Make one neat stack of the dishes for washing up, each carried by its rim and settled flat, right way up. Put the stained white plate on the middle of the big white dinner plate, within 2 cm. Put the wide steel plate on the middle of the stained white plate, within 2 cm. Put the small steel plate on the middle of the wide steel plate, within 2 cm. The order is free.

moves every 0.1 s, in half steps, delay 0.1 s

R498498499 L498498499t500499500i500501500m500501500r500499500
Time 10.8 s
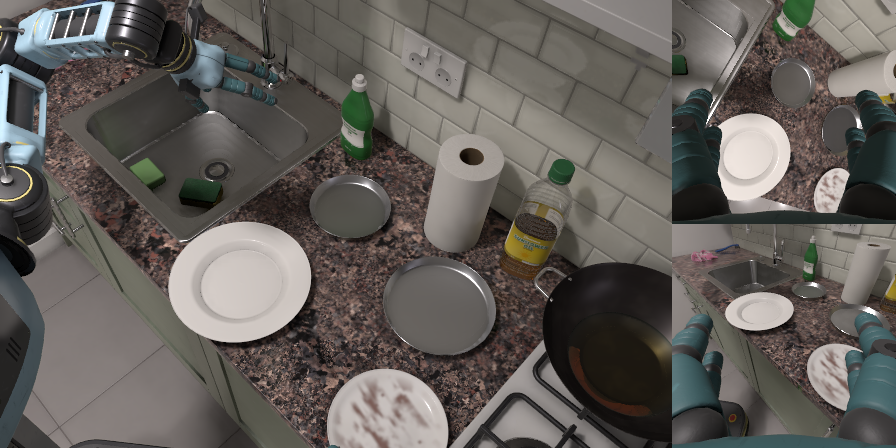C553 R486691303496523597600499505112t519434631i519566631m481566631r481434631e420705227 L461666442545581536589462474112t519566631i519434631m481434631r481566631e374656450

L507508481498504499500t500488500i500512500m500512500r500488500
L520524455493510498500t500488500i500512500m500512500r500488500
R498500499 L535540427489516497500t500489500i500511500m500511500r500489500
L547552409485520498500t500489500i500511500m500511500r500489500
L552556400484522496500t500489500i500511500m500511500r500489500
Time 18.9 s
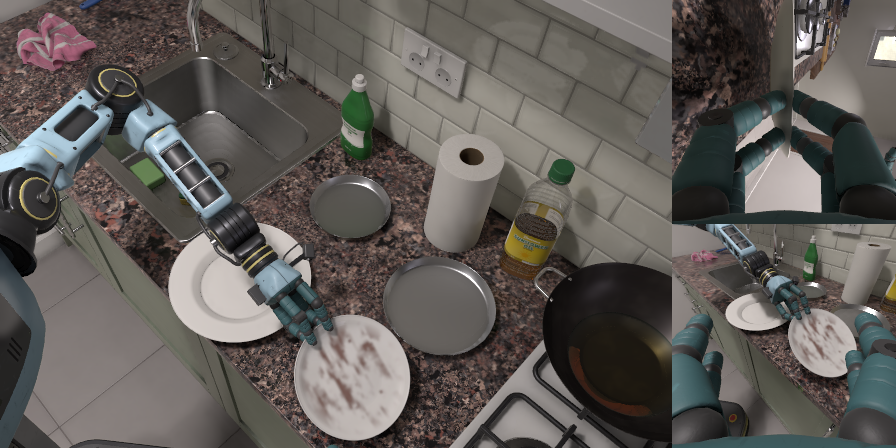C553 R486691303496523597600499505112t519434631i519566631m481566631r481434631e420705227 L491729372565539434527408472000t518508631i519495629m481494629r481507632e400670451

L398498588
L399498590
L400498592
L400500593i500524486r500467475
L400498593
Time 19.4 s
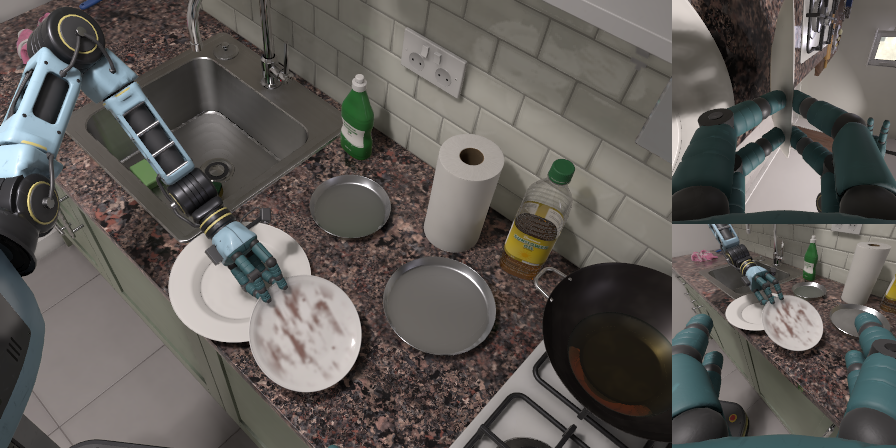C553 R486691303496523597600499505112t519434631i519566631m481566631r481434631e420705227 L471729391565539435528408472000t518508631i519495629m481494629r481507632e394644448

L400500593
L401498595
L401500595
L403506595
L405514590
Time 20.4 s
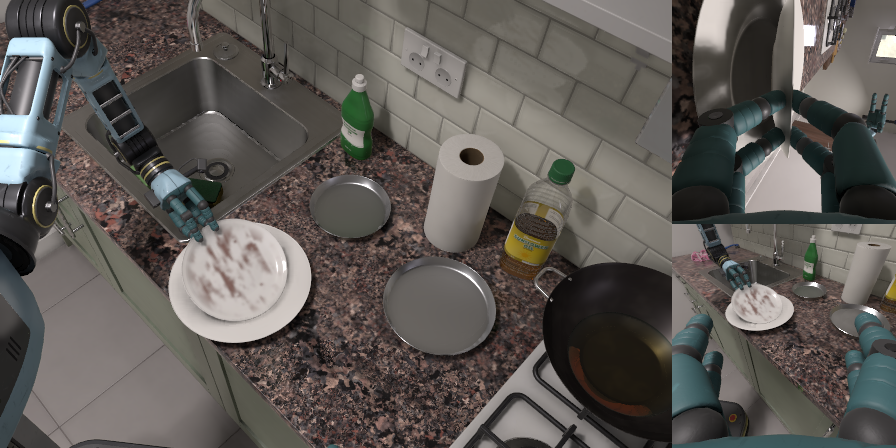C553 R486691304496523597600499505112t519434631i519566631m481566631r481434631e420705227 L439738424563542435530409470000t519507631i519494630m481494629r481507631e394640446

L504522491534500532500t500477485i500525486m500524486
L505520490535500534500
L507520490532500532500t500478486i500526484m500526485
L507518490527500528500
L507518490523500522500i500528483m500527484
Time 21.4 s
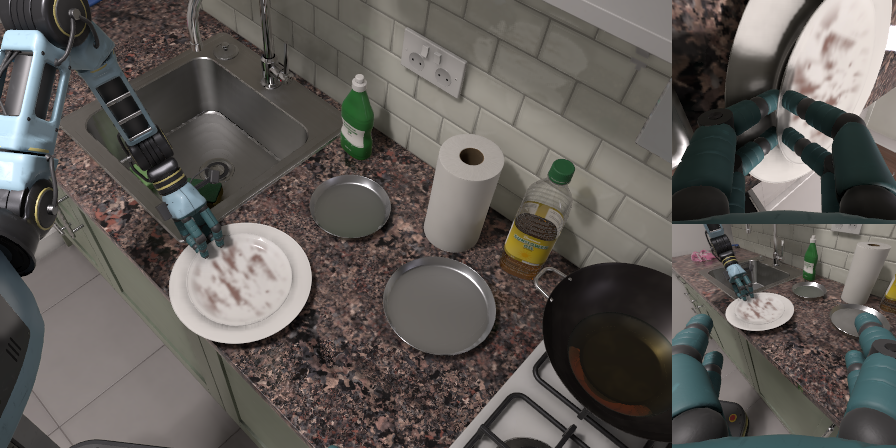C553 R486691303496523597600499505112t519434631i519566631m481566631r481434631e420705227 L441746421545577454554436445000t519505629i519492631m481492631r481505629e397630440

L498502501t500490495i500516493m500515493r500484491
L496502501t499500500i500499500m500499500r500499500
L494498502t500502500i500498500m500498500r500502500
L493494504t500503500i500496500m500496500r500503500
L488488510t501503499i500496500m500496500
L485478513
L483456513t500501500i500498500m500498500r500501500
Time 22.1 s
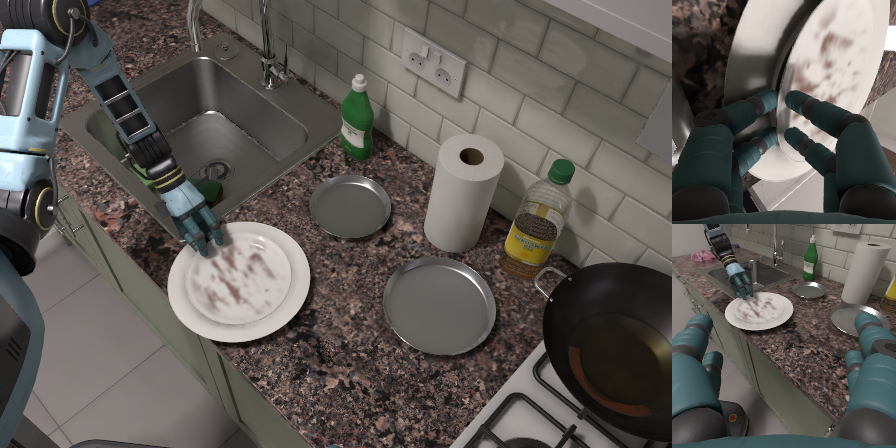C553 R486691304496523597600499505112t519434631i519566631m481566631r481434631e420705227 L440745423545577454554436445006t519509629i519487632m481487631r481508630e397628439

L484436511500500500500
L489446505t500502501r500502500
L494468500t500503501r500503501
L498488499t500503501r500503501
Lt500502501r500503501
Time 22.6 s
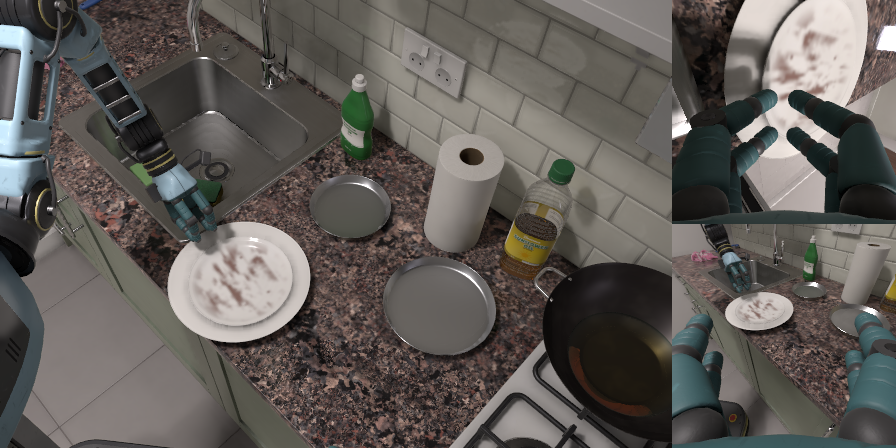C553 R486691303496523597600499505112t519434631i519566631m481566631r481434631e420705227 L438736424545577455554436445009t519512630i519487631m481487631r481511630e397621433

hold
hold
hold
L535498492500496500500t500506500i500495500m500495500r500506500
L575498485500490500500
L612500478500486500500
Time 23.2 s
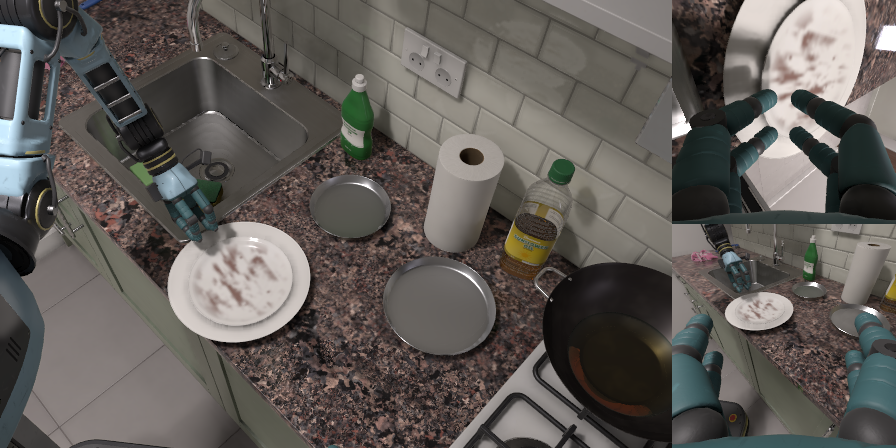C553 R486691303496523597600499505112t519434631i519566631m481566631r481434631e420705227 L441736424545577455554436445015t519516631i519485631m481485631r481515631e399621433

L628500473499484498500
L635498471499484498500m500499500e532530518
L637496471499484496500e540532516
L638496473499482496500e549534511
L640496472499482496500e563534503
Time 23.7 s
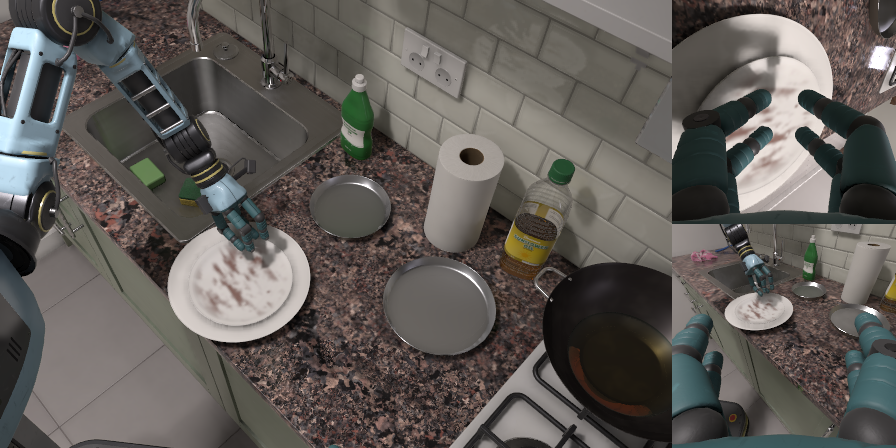C553 R486691303496523597600499505112t519434631i519566631m481566631r481434631e420705227 L468737418549577459560436452021t519519631i519482631m481482631r481518631e407627435

L639498470499482498500e570536496
L640498472499482498500
L640500472499482498500
L640500472499482496500
L639504470501482496500
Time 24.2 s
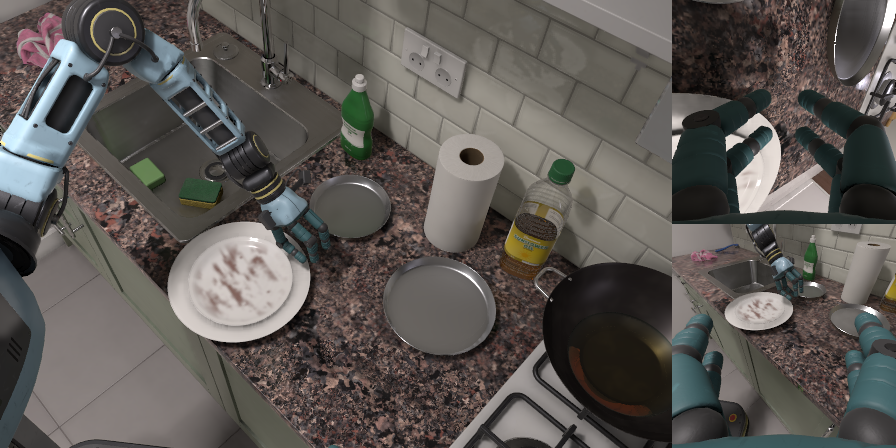C553 R486691303496523597600499505112t519434631i519566631m481566631r481434631e420705227 L497737413554577465565436459021t519519631i519482631m481482631r481518631e424633430

L635510469499484496500e589546454
L619520472499484496500e580554458
L597526476499486496500e562558470
L561522487e539544483
Le519526493
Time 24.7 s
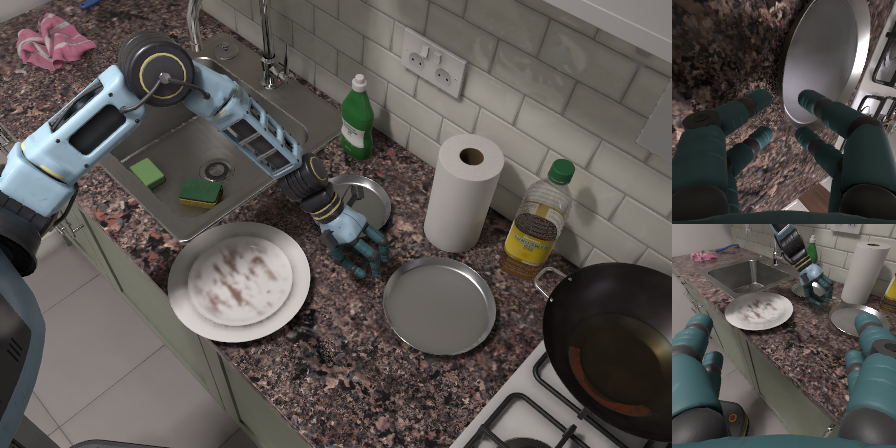C553 R486691303496523597600499505112t519434631i519566631m481566631r481434631e420705227 L523741407558576471568435467021t519519631i519482631m481482631r481518631e440642422

hold
hold
L498498499
hold
L503510495
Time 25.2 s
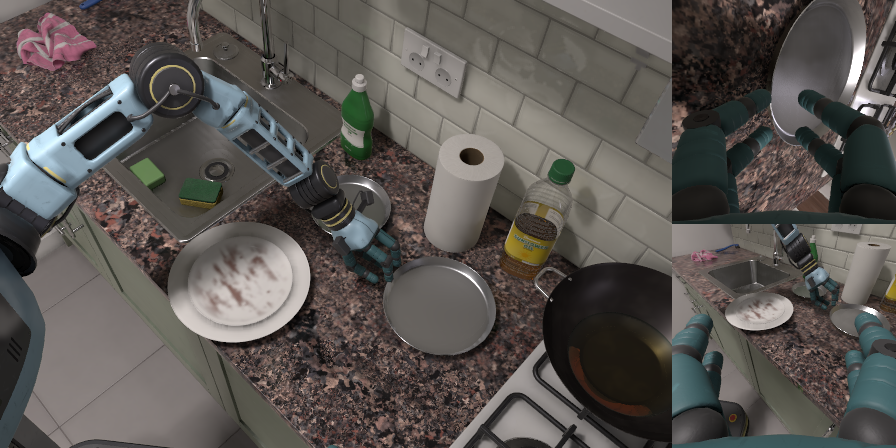C553 R486691303496523597600499505112t519434631i519566631m481566631r481434631e420705227 L525741407559575471568434468021t519519631i519482631m481482631r481518631e440643422

L512528490
L517538487501500502500
L519536488
L514526490
hold
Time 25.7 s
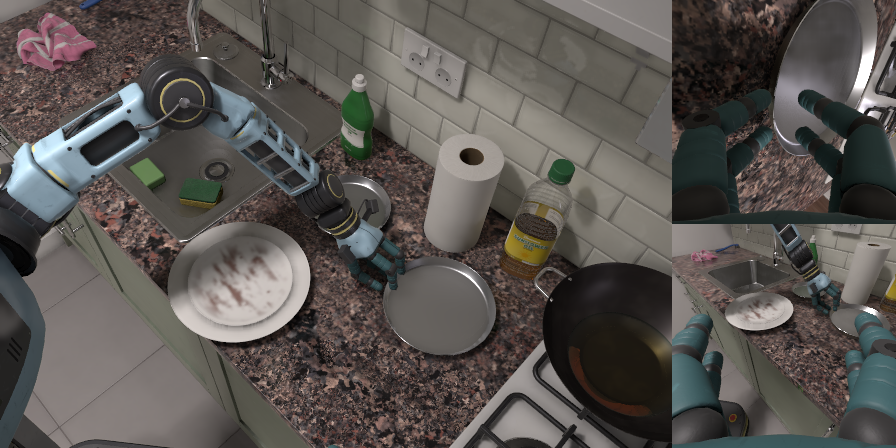C553 R486691303496523597600499505112t519434631i519566631m481566631r481434631e420705227 L528748405559576472569435468021t519519631i519482631m481482631r481518631e444649419

hold
hold
hold
hold
hold
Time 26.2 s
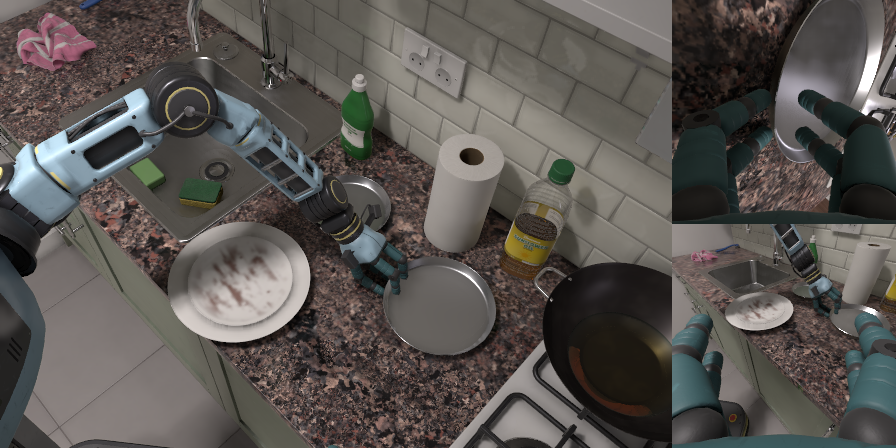C553 R486691303496523597600499505112t519434631i519566631m481566631r481434631e420705227 L529749404559576472569435468021t519519631i519482631m481482631r481518631e445650419

hold
L498498501
L498496501
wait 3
L498502499501500498500t500495500i500506500m500505500r500495500
L496506501
L494508502t500495500i500506500m500505500
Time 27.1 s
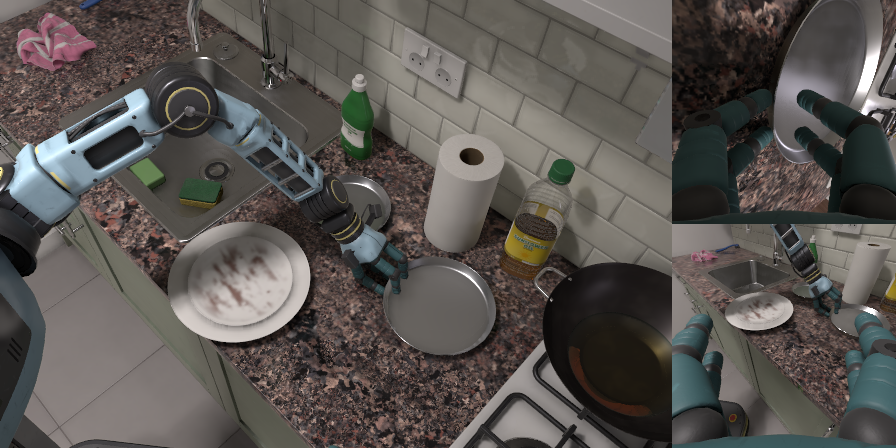C553 R486691303496523597600499505112t519434631i519566631m481566631r481434631e420705227 L529749405559576472568434467014t519515631i519485631m481485631r481515631e444650420

L496506499t500495500i500506500m500505500r500495500e502514506
L498504499t500495500i500506500m500505500r500495500e501512504
L498502499t500495500i500506500m500505500r500495500
Lt500495500i500500499m500505500r500495500
Lt499500500m500505500r500495500
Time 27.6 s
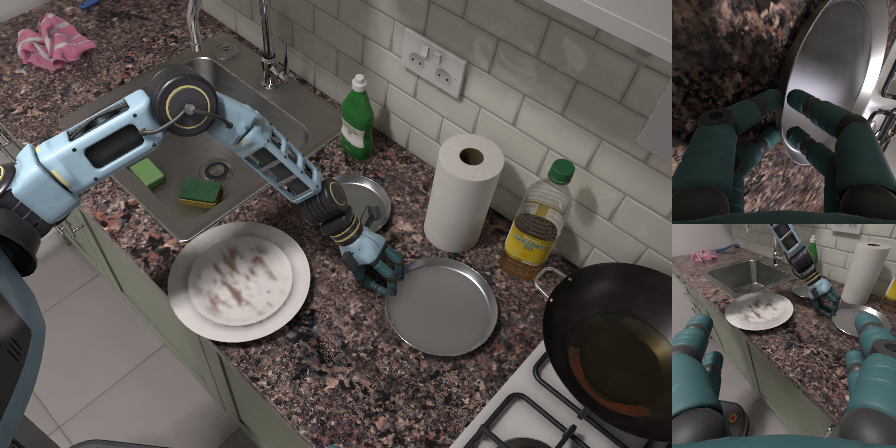C553 R486691303496523597600499505112t519434631i519566631m481566631r481434631e420705227 L529750405559575472568434467002t519509631i519491632m481491632r481510631e444652421

L498500499t500496498i500508497m500506497r500494498
L498498499t500488494i500520491m500518490r500483491
L498488499t500481490i500529483m500527482r500473483
L498472499t500480488i500529481m500529480r500471480
L498448499t500480489i500528482m500528482r500472481
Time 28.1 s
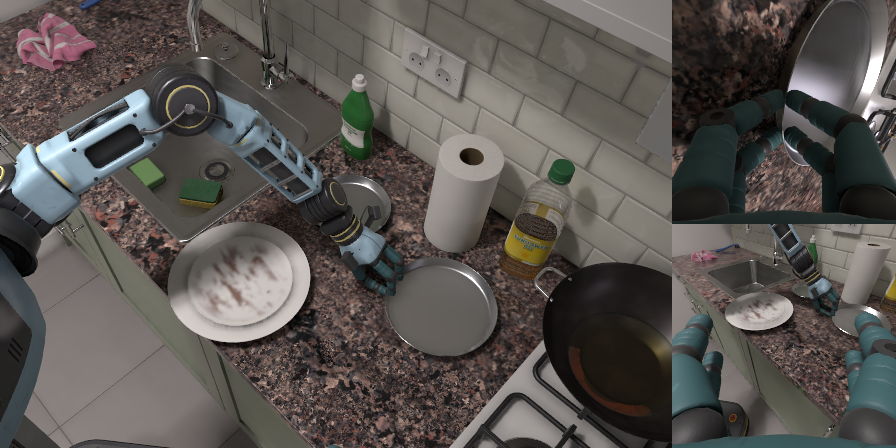C553 R486691303496523597600499505112t519434631i519566631m481566631r481434631e420705227 L529749405559576472568435467000t518508631i519495630m481494630r481507631e444651421

L496432499e490450488
L496442499e491462492
Lm500527483
L498486499
hold
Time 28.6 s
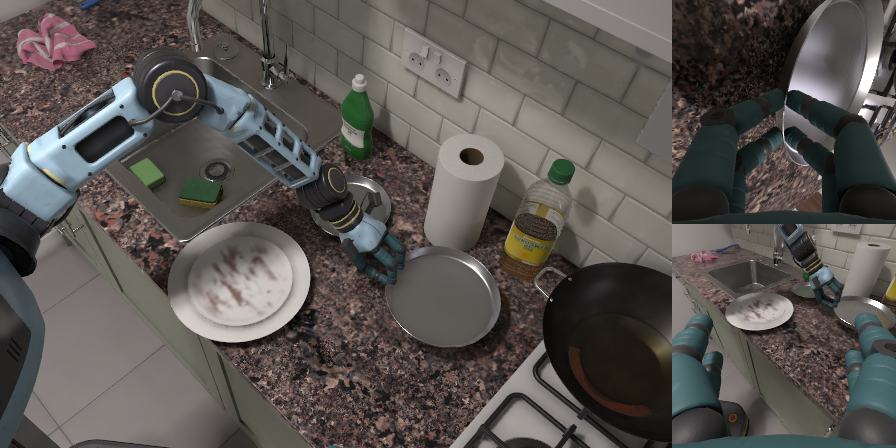C553 R486691303496523597600499505112t519434631i519566631m481566631r481434631e420705227 L528740405559576472568435467000t518508631i519495630m481494630r481507631e442643419

hold
hold
hold
hold
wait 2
L470486503499504498500
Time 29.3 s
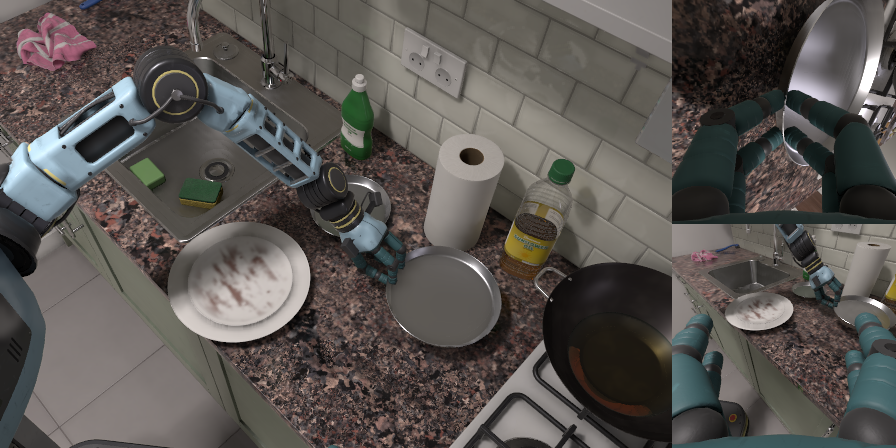C553 R486691303496523597600499505112t519434631i519566631m481566631r481434631e420705227 L529740405559576472568435467000t518508631i519495630m481494630r481507631e442643419

L438476510499506496500
L399476517499508496500
L376484524497510497500
L361494524498512499500
L359500522498512499500
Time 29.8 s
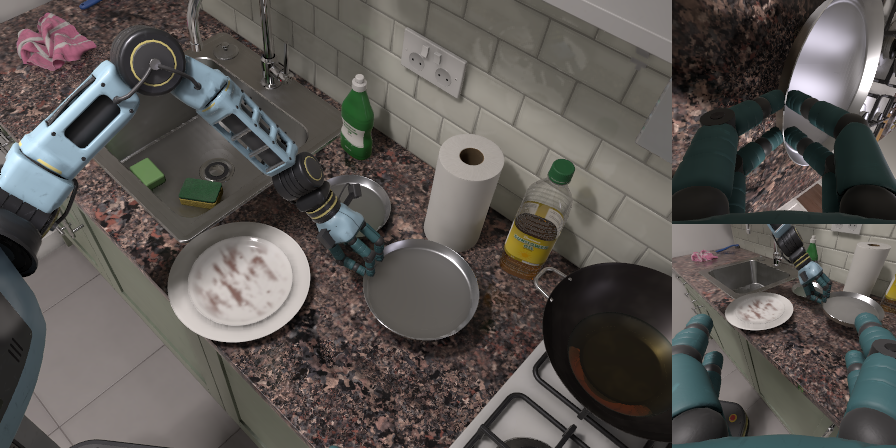C553 R486691303496523597600499505112t519434631i519566631m481566631r481434631e420705227 L513736408559575469566433464000t518508631i519495630m481494630r481507631e426638433

L357502518498512501500
L356502519498514501500e391490542
L355500517498514501500e398482528
L354500519500514500500e404476513
L354500519498512501500
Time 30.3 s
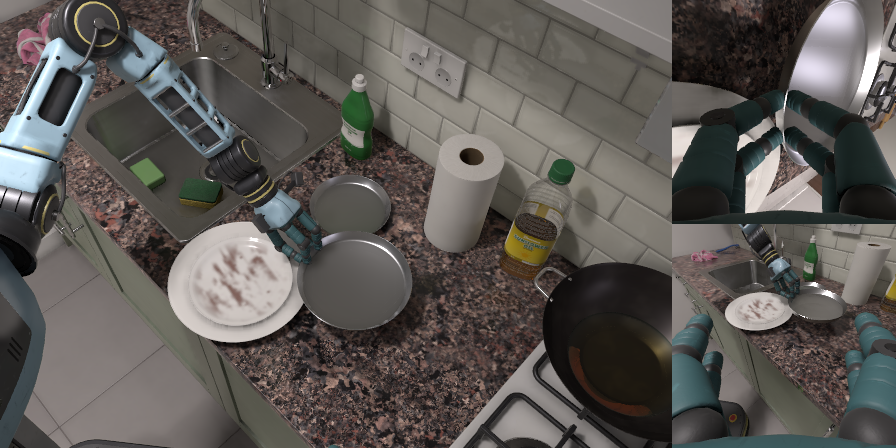C553 R486691303495523597600499505112t519434631i519566631m481566631r481434631e420705227 L484737414556574464562433459000t518508631i519495630m481494630r481507631e403635442

L354502521500512500500m499526483r500471480
L357500523498512501500
L359500522500512500500
L367502522498512501500
L378508519500510500500e462480484
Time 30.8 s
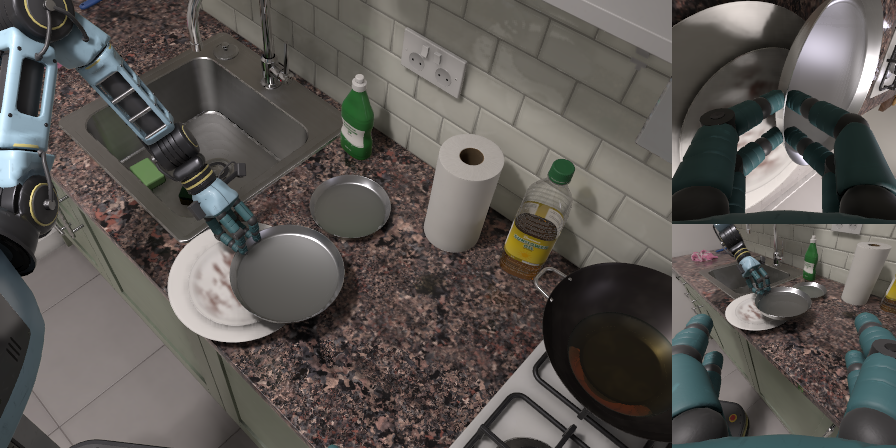C553 R486691303495523597600499505112t519434631i519566631m481566631r481434631e420705227 L454737419553574459558433454000t518508631i519495630m481494630r481507631e388628439

L404522515500508500500e474500497
L432532509500506500500e484518511
L460538505e497528518
L480534504e501528518
L492522500e502520514
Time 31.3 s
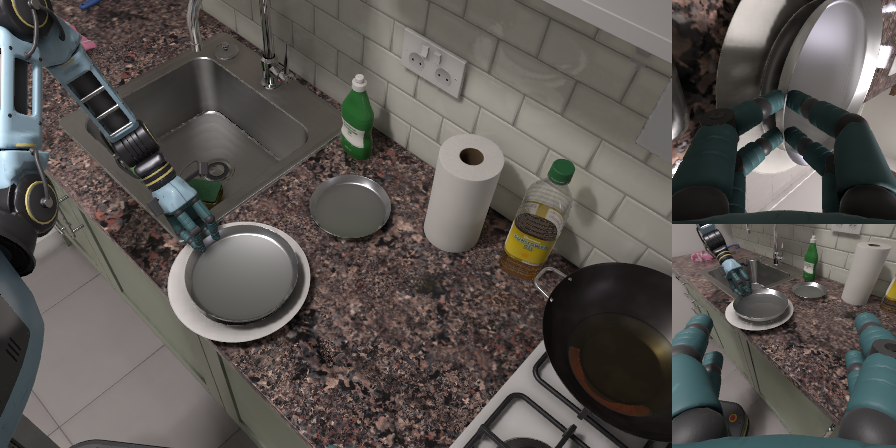C553 R486691303496523597600499505112t519434631i519566631m481566631r481434631e420705227 L439742422552574457556433452000t518508631i519495630m481494630r481507631e385631441

Le502510508
hold
L496500499
hold
Lt501480489i499527482m499526484r499471480
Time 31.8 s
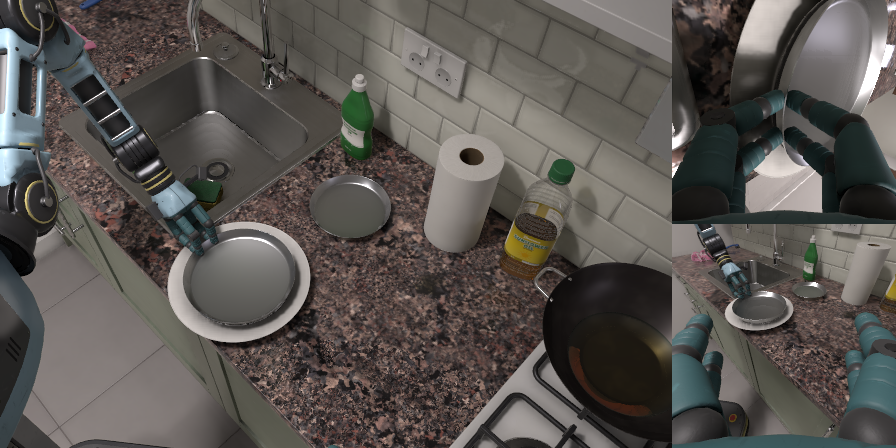C553 R486691303496523597600499505112t519434631i519566631m481566631r481434631e420705227 L438745422551574457556433452000t518508631i519495630m481494630r481507631e385632442

hold
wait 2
L499498498498500501500t500484492i499523487m499521488r499476485
L499496498499500502500t500494497i500509496m500508496r500490495
Lt500501500i500499500m500499500r500501500
L498492501t500503500i500497500m500497500r500503500
